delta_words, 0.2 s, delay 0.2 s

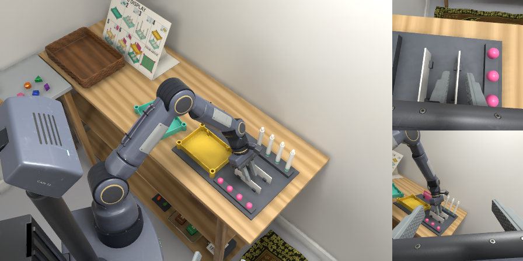R 53 881 295, 37 7 93, 85 -43 -31, 110. L 208 1246 747, 35 86 -36, -72 0 -70, 26. Base. Camera 1327, 0 79 61, 100 0 0

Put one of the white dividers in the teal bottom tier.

R right 0 L down 38 near 2 tipaway 0 B500500500
